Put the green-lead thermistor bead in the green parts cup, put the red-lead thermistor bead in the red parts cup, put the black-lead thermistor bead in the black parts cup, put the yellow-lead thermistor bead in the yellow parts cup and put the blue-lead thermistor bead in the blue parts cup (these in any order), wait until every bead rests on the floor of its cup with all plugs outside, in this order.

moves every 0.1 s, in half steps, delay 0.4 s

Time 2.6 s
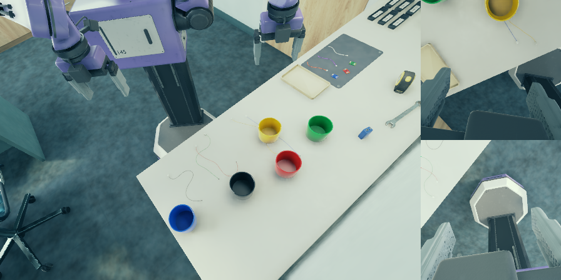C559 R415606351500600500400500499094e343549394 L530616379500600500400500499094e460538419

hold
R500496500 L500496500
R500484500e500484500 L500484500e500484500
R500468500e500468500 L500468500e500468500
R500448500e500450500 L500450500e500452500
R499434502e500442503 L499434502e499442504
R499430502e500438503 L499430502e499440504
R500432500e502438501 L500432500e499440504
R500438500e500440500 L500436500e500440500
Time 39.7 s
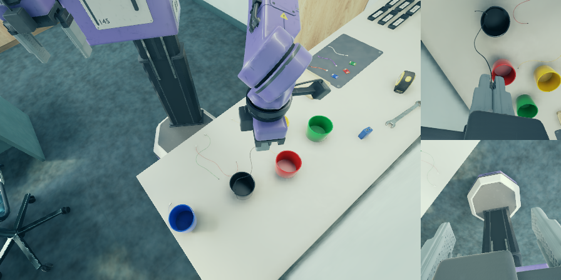C559 R405576354500600500400500499094e334519398 L512609306500600500495500600005e515544389

hold
hold
hold
hold
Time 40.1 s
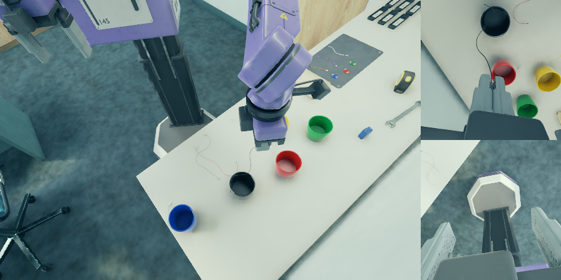C559 R405576354500600500400500499094e334519398 L512609306500600500495500600005e515544389

hold
hold
hold
hold
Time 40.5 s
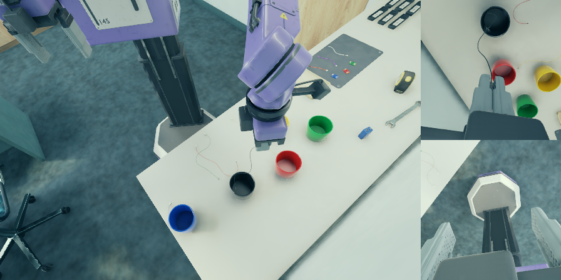C559 R405576354500600500400500499094e334519398 L512609306500600500495500600005e515544389

hold
hold
hold
hold
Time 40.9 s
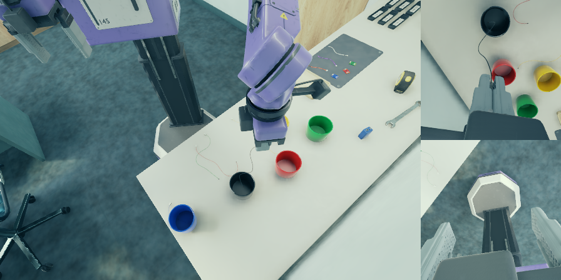C559 R405576354500600500400500499094e334519398 L512609306500600500495500600005e515544389

hold
hold
hold
hold
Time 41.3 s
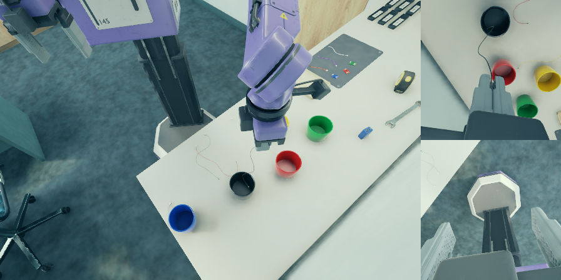C559 R405576354500600500400500499094e334519398 L512609306500600500495500600005e515544389

hold
hold
hold
L500500503
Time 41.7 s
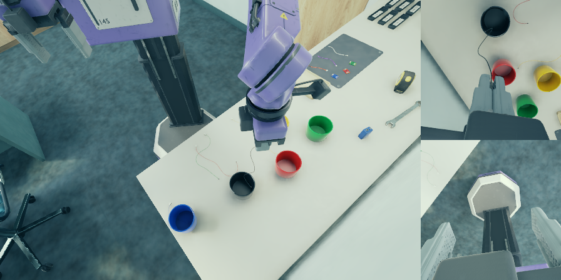C559 R405576354500600500400500499094e334519398 L512609306500600500495500600005e515544389

L499500507
L498498511
L498500514
L498512517
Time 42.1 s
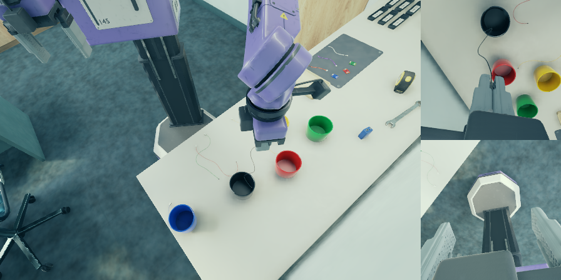C559 R405576354500600500400500499094e334519398 L512609306500600500495500600005e515544389

L497528519503498500500
L489556519503492500500
L477578517502486501500
L450594518500478500500
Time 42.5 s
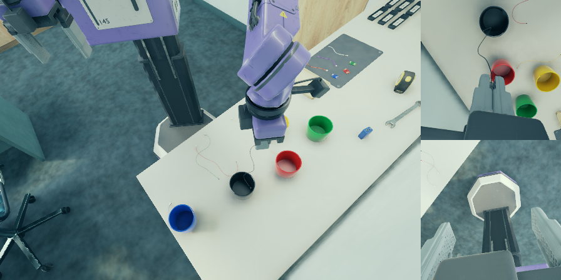C559 R405576354500600500400500499094e334519398 L511609307500600500495500600005e516543390

L422596517500474500500e489510485
L391588519500470500500
L374576520500466500500
L387570521500458500500
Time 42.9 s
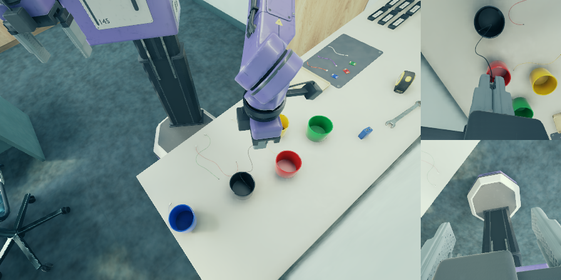C559 R405576354500600500400500499094e334519398 L510615310500600501492499600005e518544391

L420568516500446500500
L482568508499430502500
L538570502499416502500
L589572495500406500500e511530491
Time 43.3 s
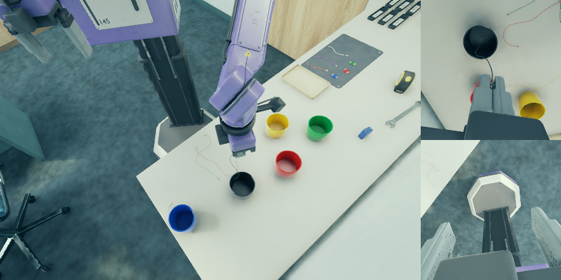C559 R406576354500600500400500499094e334519398 L497629312500600501478499598005e514545388

L620572490500398500500e519540490
L635572488498394499500e522548490
L638574487498392499500e519554487
L626578493498394499500e515558486
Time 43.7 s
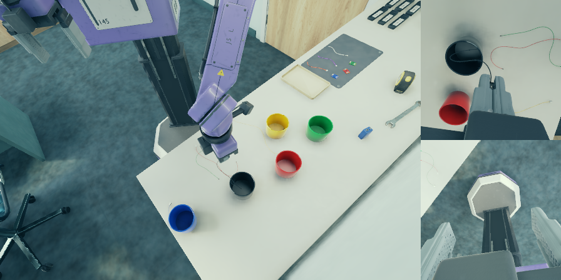C559 R405576354500600500400500499094e334519398 L489639314500600501448499586005e509545385

L606582500500398497500e510560485
L570590513500406497500e502552483
L530600526500414497500
L488608538498424499500
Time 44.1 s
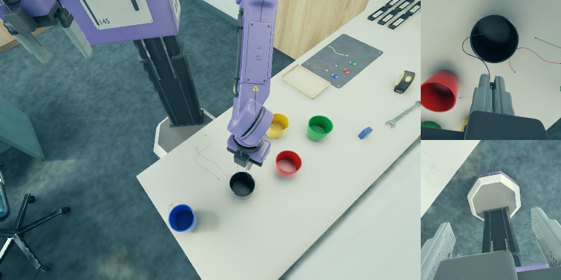C559 R406576354500600500400500499094e334519398 L505649312499600501415499553005e512551383

L462610544498434499500
L453600542500448500500
L460584534500462500500
L473560525500476500500
